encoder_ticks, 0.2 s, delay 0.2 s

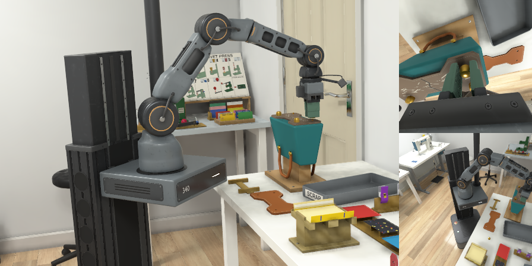R joints -48 30 84 -1 66 -170, 408 378 248, 1 0 -100, 62 -79 1, 17. Torso joints 502. Base. Camera 1114 -1377 543, -54 82 -18, 84 54 -6
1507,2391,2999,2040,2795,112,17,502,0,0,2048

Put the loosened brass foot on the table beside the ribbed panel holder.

1469,2305,2994,2043,2884,372,0,502,0,0,2048
